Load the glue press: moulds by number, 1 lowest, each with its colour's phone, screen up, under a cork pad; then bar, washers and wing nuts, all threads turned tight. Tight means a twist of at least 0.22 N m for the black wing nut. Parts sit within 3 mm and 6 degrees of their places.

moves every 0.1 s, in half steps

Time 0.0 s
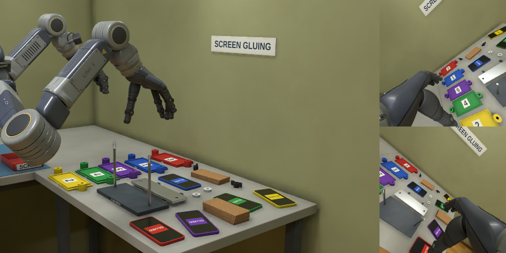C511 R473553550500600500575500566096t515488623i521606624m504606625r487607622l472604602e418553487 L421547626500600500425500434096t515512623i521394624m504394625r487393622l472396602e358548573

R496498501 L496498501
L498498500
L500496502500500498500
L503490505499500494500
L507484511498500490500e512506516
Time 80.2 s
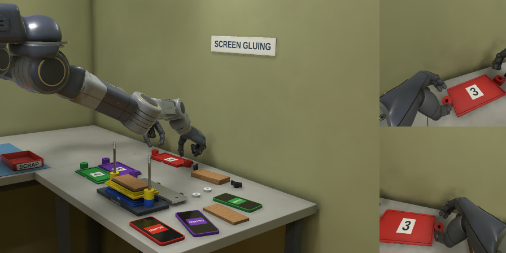C511 R502609667481591536589500546038t515520624i523573625m506573625r490540566l479539559e467553559 L469609703529590468426500433038t515479624i524427625m507426625r490460566l479461560e366544669

hold
L499498496
hold
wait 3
R501498494 L501496494
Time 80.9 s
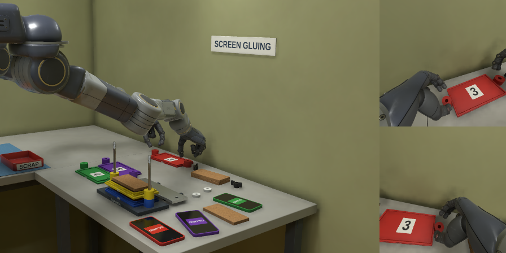C511 R502609667481591537589500546038t515520624i523573625m506573625r490540566l479539559e467553559 L469609703529590468426500433038t515479624i524427625m507426625r490460566l479461560e366544669

hold
hold
hold
R499514496 L497514497500498498500
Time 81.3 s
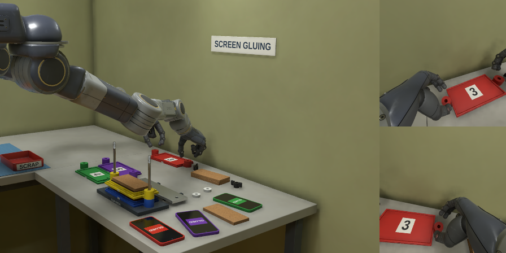C511 R502609667482591537589500546038t515520624i523573625m506573625r490540566l479539559e467553559 L469609703529590468426500433038t515479624i524427625m507426625r490460566l479461560e366543669

R501530496500498500500t500504500i500497500m500496500 L497530497t500495500i500504500m500504500
R499532496t500505500i500496500m500495500 L497534497t500494500i500505500m500505500
R499526496i500496500m500495500 L499526496i500505500m500505500
Rt500504500i500496500m500495500 L499514496t500495500i500505500m500505500
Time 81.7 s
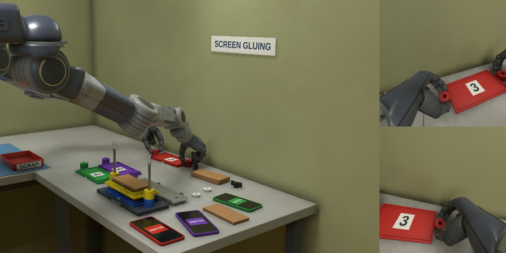C511 R502616666481591536589500546029t515524624i523569625m506568625r490540566l479539559e465555561 L469616703530590467426500432028t515474624i524432625m507431625r490460566l479461560e367548667

R497504495t500503500i500496500m500495500 Lt500501500i500505500m500505500
Rt500503500i500496500m500495500 Li500505500m500505500
R499498496t500504500i500496500m500495500 Lt500503500i500505500m500505500
Rt500499500i500496500m499500500 Li500505500m500505500
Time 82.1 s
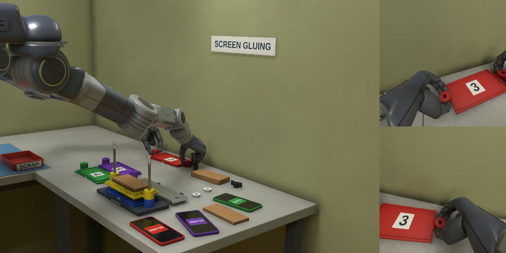C511 R502616666481591536589500546023t515526624i524565625m506563626r490540566l479539559e465555561 L469616703530590468426500432024t515476625i524437626m507437626r490460566l479461560e367549666

R499496496t500502500i500499500m500499500 Li500506500m500506500
R497492497t501509498i500497499m500496498r500500498l500501499 L499492496i500506500m499500500
R497486497t501516496i499495498m500493497r500500497l501500497 L499484496t500494499i499502499m499502499
R499474496t501513497i499496499m500494498 L499476496t501486497i499503498m500504498r500499498l500500498e502480508
